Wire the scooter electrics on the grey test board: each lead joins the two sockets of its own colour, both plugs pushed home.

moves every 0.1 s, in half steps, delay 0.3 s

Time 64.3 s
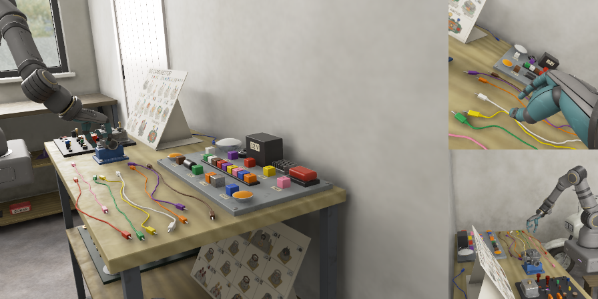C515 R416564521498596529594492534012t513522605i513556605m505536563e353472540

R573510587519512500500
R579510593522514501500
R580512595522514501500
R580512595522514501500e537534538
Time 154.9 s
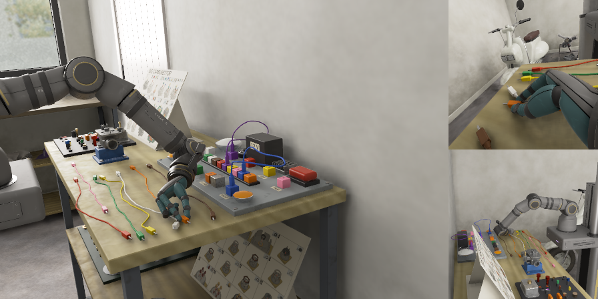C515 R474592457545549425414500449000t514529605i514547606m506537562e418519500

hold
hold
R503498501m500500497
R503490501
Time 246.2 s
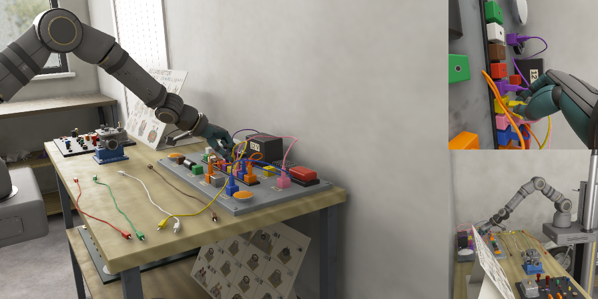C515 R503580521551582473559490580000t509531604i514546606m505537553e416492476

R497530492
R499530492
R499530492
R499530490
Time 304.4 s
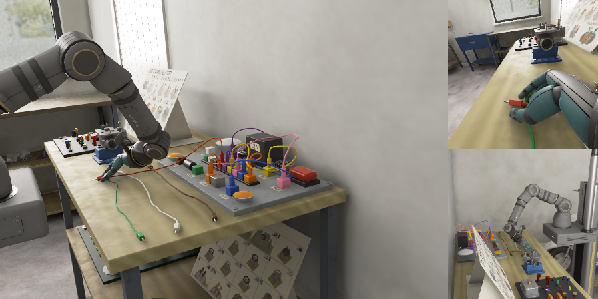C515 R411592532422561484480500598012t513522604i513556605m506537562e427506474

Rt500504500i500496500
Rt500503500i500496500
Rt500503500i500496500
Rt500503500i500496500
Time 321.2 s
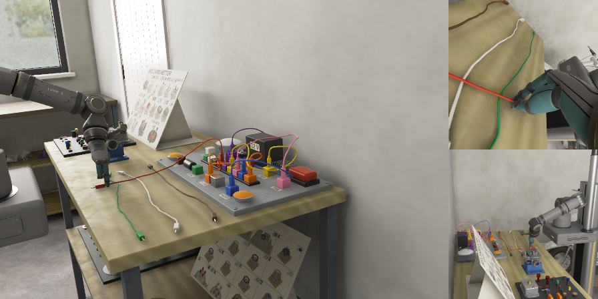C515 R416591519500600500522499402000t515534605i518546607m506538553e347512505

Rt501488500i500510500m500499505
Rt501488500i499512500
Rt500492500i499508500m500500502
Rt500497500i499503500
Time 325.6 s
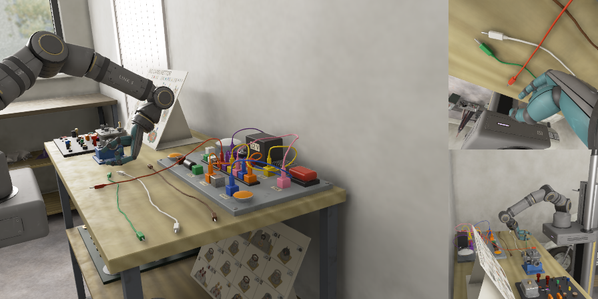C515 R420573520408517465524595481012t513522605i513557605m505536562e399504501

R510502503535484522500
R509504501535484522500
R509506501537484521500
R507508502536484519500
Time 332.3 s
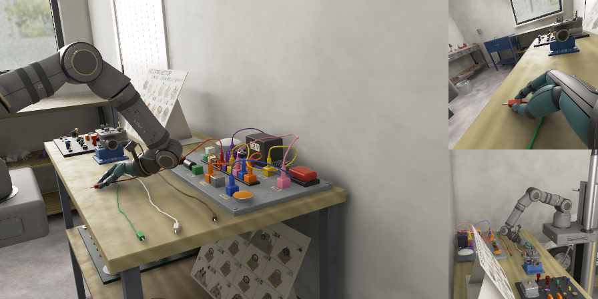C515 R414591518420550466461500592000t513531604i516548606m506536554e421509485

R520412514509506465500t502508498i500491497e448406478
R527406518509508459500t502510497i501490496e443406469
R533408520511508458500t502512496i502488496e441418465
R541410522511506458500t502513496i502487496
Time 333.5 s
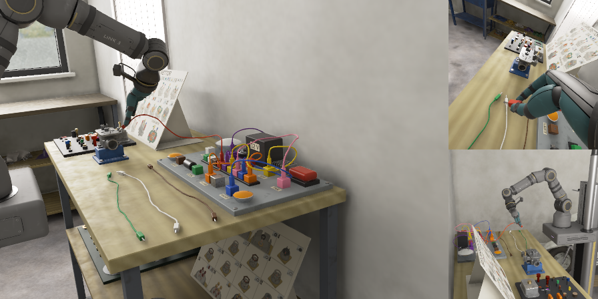C515 R437549529471595485475507597000t515530605i513548606m505538554e399477472

R607456522508508457500t500510497i502489497m500500499
R614468517509508459500t500511496i502488496
R618480516510506461500t500512496i502487495
R621492513510506461500t501514495i503485494m500500499
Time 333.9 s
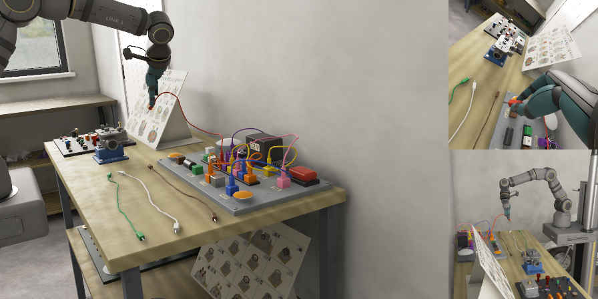C515 R456539535497600493482507598000t514530605i513548606m506538554e400478472

R620506511508506463500t501515495
R619522507508506463500e545546520
R617536502507506466500i501485494e546552518
R613552497508506468500e549556513
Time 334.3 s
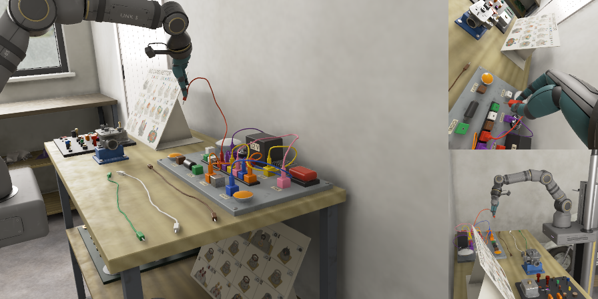C515 R479536538522598498488505599000t514530605i515548606m506538553e407484475

R605568491507504472500e551558506
R593586487506504475500
R577598484505504479500
R560608483504504482500
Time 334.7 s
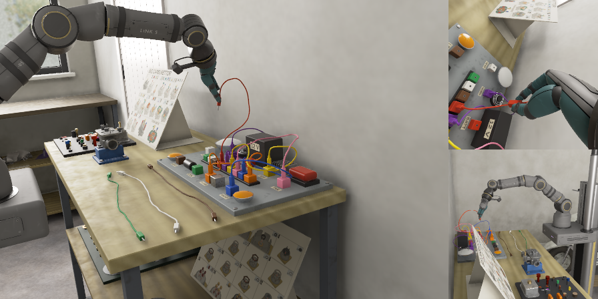C515 R501545538541591501492502600000t513530605i514548606m506537553e417494478

R543606483504502486500
R523592488
R510568492t503514495i502486494
R503544497t500510497i501489496
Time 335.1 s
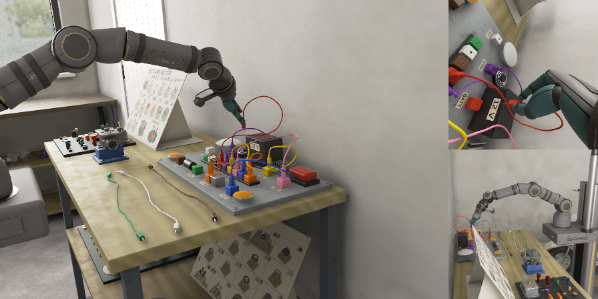C515 R514563536552586503494500600000t513530605i514548606m506537553e424504477

R501524497t500507498i501492497
R501510497m500500501
hold
hold
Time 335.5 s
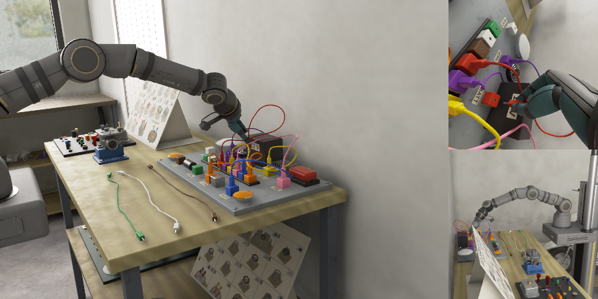C515 R516573535553585503494500600000t513530605i513548606m506537553e427509477

hold
hold
hold
R497502499502500499500
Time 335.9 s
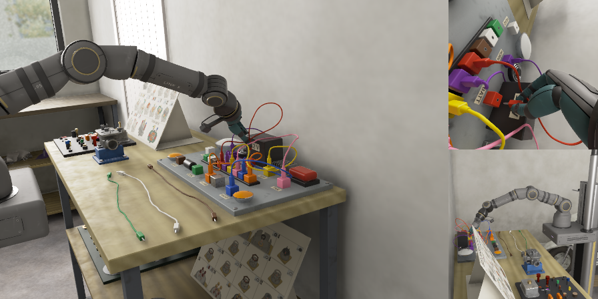C515 R516574535553585503494500600000t513530605i514548606m506538554e427509477

R497506499504500501500
R495510498507500502500
R495512498508500504500
R497512497508500504500
R499510498
R500508500
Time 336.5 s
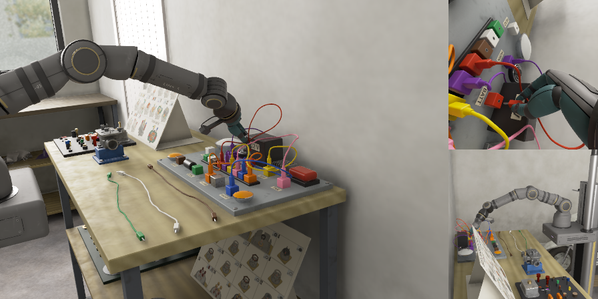C515 R515575535552585506494497600000t513530605i514548606m506538554e427509475

R503506501
R503504501
R503504501
R503504501
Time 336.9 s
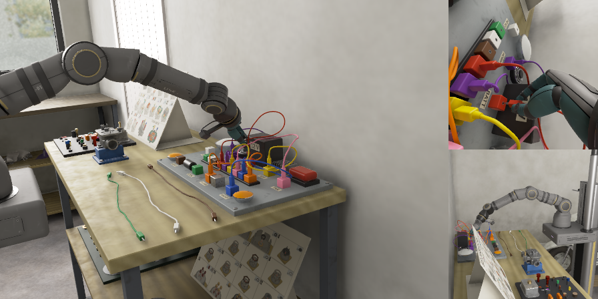C515 R515577535551586508494494600000t513530605i514548606m506538554e428510474

R500508500
hold
hold
Rt501509497i501490497
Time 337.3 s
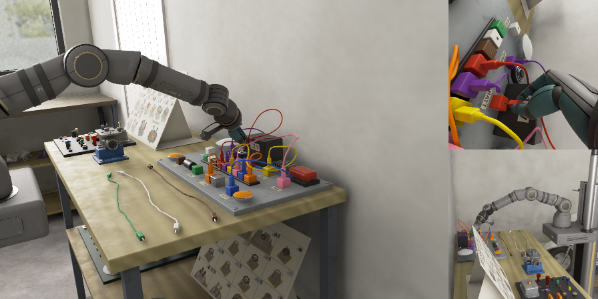C515 R515578535551586508494494600000t513530605i514548606m506538554e429511475

Rt501511497i501489496
Rt501512496i502487495m500500499
Rt502513496i503486495
Rt502514495i503485494
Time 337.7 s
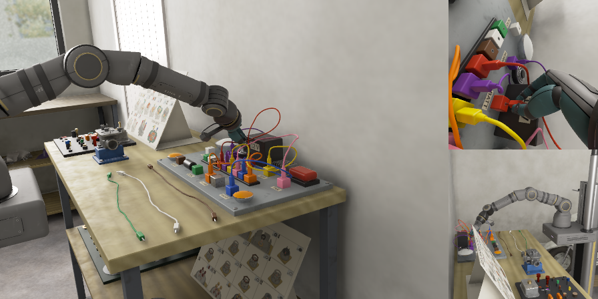C515 R515579535551586508494494600000t512530605i513548606m506538554e429511475

Rt502515495i502484494
hold
hold
hold
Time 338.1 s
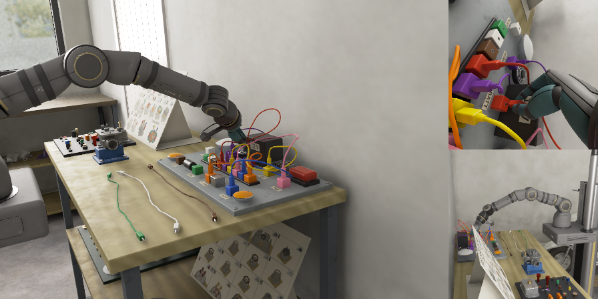C515 R515579535551586508494494600000t512530605i515548606m506538553e429511475

R503508497
R504516494t504523490i505477489
R504520494t505530485i506470483
R502520495t505530484i507469482
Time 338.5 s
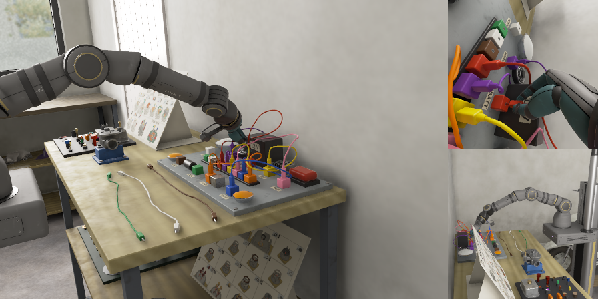C515 R515579535551586508494494600000t511530605i513548606m506537553e429511475

R502520495500500500500
R502522495t506529485
R504524494
R504522492
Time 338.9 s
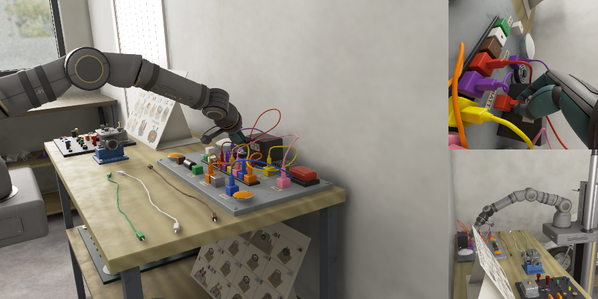C515 R515580535551585509494494600000t510532604i513548606m506537553e429512474

R504524494
R504526494
R506526494
R506524492
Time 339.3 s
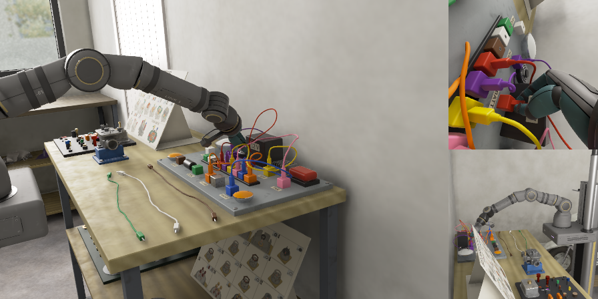C515 R515582535552585509494493600000t509532604i513548606m506537553e430513474

R505518496
R503512501
R503506501
R503502501
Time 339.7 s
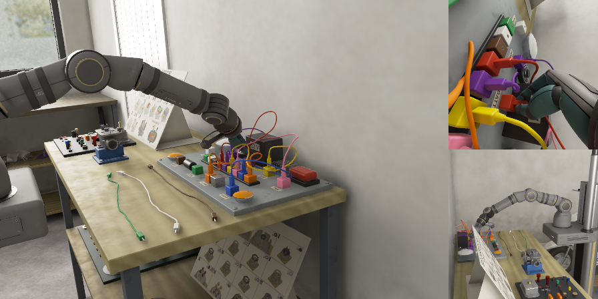C515 R515583534552585509494493600000t508533603i513548606m506537553e430513474

hold
hold
hold
Rt507526487i506471484
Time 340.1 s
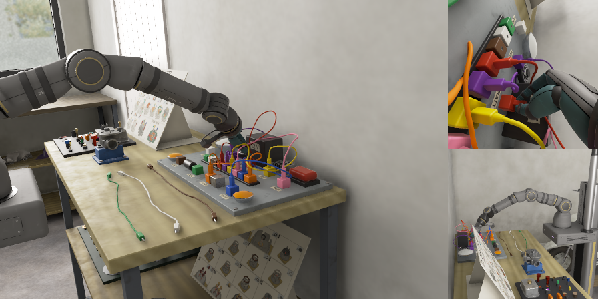C515 R515582535551585509494493600000t508532604i513548606m506537553e430513474

Rt506512495i503485493m500499503
Rt504496500i500502498m500499506
R502504499t504490501i499509500
Rt504490501i498510500m500500505
Rt502492501i498510500m500501503
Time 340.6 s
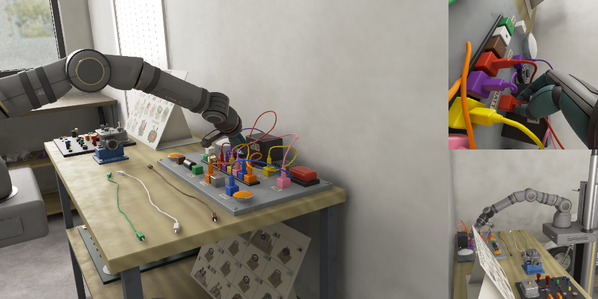C515 R515582535551585509494494600000t509531604i514548605m506537556e430513474

Rt501497500m500500502
Rm500500502
Rt500501500
hold
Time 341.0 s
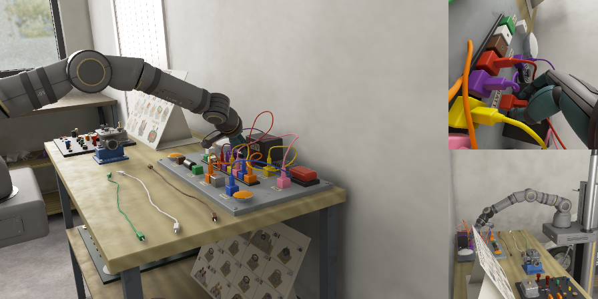C515 R515583535551586508494494600014t513521605i512559605m506537561e430514474

R499494498i500499500
R497488499
R490474497i501498500
R483454493i501498500
R474428481499498503500i500498500
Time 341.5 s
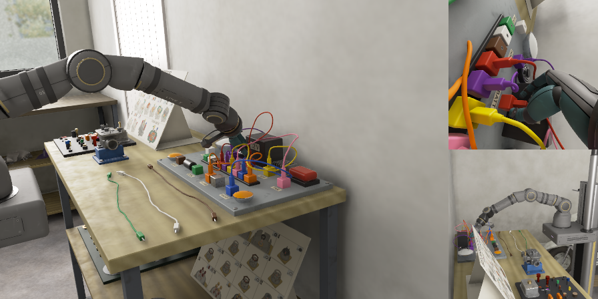C515 R515582535551586508494494600013t513522605i512559605m506537562e429513474

R466406469495496504500e461420490
R460398452490490508500e456418488
R456398441487486511500e456428484
R455410425482480515500
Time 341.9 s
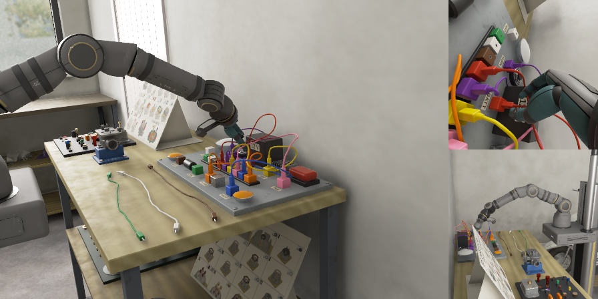C515 R511570532550586508493495600012t513522605i513558605m506537562e425501472

R453424415476476517500
R451440409473474520500
R454454410471472521500
R458470411472472523500
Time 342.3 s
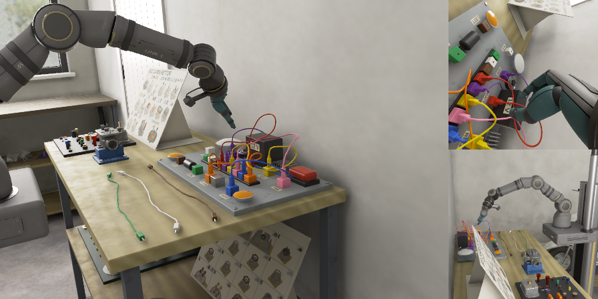C515 R502553519543590504481505598012t513522605i512557605m506537562e418489468

R460484416470470523500
R464494420472470523500
R465504425471470521500
R469510430471472521500
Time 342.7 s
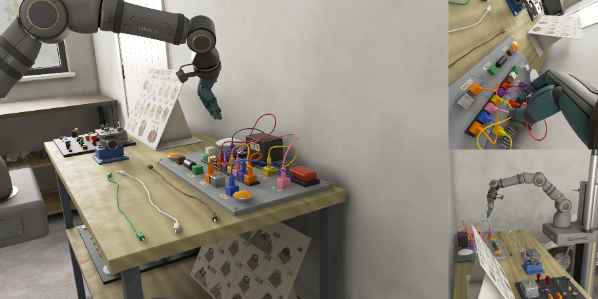C515 R493547502531595494462518591012t513522605i512557605m506537562e416486465

R469516435469472521500
R472520438471470521500
R474526443471470521500
R475530447471472521500
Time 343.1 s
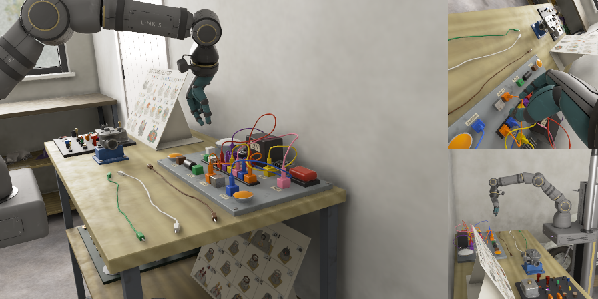C515 R487548489521596481443528578012t513522605i512557605m506537562e418488464

R477532451471472521500
R478532455471472521500
R479534459471470521500
R481538462471470521500
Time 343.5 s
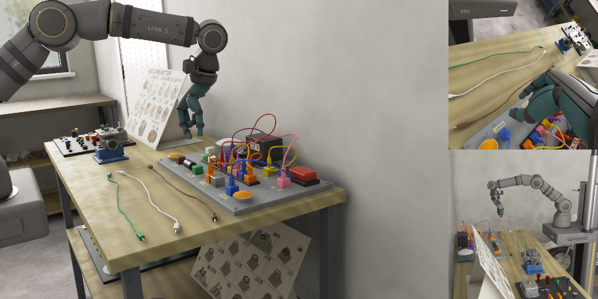C515 R482553478514593467426532559012t513522605i512557605m506537562e421491465

R483540464473472520500
R484542465473472520500e510530528
R485542469473472520500
R484544474471470521500
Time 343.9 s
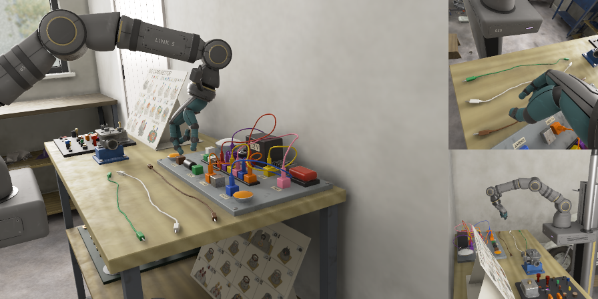C515 R478560470510588453413530538012t513522605i512557605m506537562e423496469

R487544475471470519500
R488544479472470518500
R488546479473472520500
R490548482473472520500
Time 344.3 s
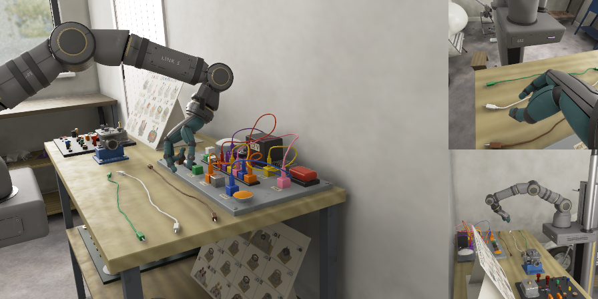C515 R475568464509579439404523515012t513522605i512557605m506537562e425503474

R490548484471472521500
R492546488472472518500
R494544489476474517500
R495538493481480513500
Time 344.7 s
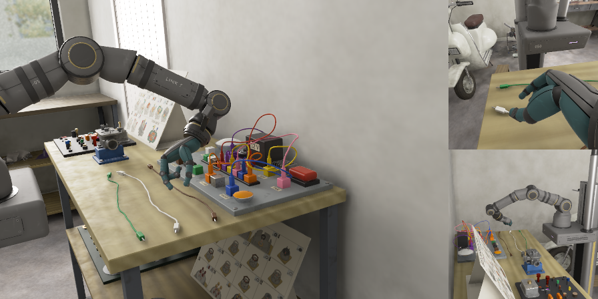C515 R473577460512568428401511494012t513522605i512557605m506537562e426511479

R498530494490488508500
R499518498
R500508500
R500502500500500500500
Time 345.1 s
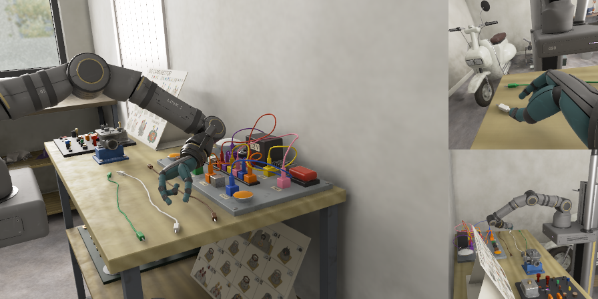C515 R472584458517559421402501480012t513522605i512557605m506537562e426518483

hold
hold
R500502487
R500508475500502500500
R500516458498506501500
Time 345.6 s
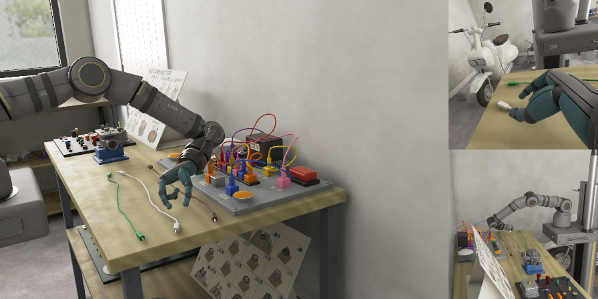C515 R472585458517559421402500479012t513522605i512557605m506537562e426519483

R501524449498508501500
R501528455
R500530470500504500500
R499522485
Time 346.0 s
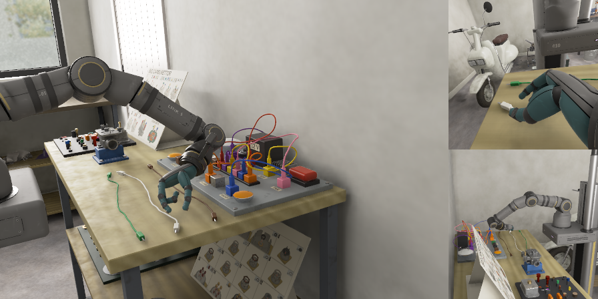C515 R472587453515558420402500481012t513522605i512557605m506537562e428520481

R500514494
hold
hold
Rt499503500i500499501
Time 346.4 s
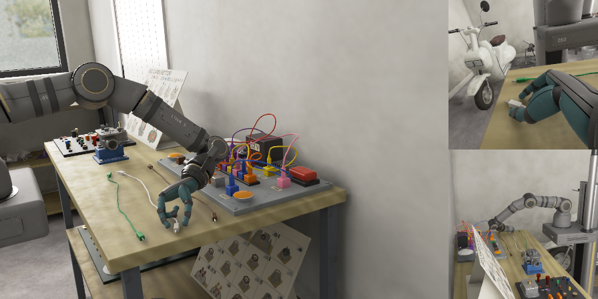C515 R472592448513558420401500484012t513522605i512557605m506537562e429523479

Rt499505500i500496501
Ri500496500
Rt499505500i500494500
Rt499505500i500493500
Rt499505500i500494500
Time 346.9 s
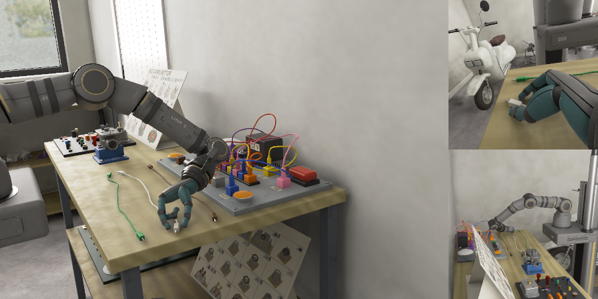C515 R472592448513558420401500484008t513525605i513556606m506537562e429523479

Rt499506499i501492499
Ri501491499
Rt499505498i501492498
Rt500510496i502488495m500500498
